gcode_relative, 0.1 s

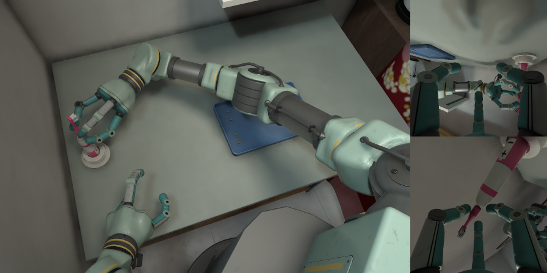R 615 -108 969, 9 99 -7, -100 9 0, 34, tips 0 -25 146, 21 12 146, -22 12 146. L 430 -73 928, 33 -76 -56, 55 64 -54, 74, tips 0 45 146, 39 -23 147, -39 -22 147. Camera 238 26 1616, 19 -38 -91, -86 -52 4

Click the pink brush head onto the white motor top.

T1 G91 G1 X0.2 Y-0.6 Z1.4 A-4.0 B0.4 C0.0 S33.9
T2 G91 G1 X0.0 Y0.0 Z0.0 A0.0 B0.0 C0.0 S74.6
